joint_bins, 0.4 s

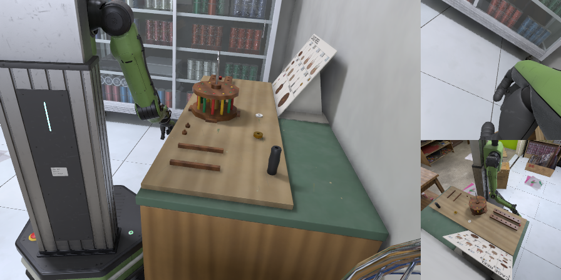R joints 3 15 65 -34 28, 473 -315 404, 1 3 -100, 92 -40 0, 22, tips 17 21 106, 17 73 108, 6 44 74, -10 40 66. Torso joints 512. Base. Camera -955 -347 1169, 87 -13 -48, -11 -99 7

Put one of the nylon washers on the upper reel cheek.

128 128 127 129 128 58 128 128 128 128 128 128 128 128 128 128 128 128 118 128 128 128
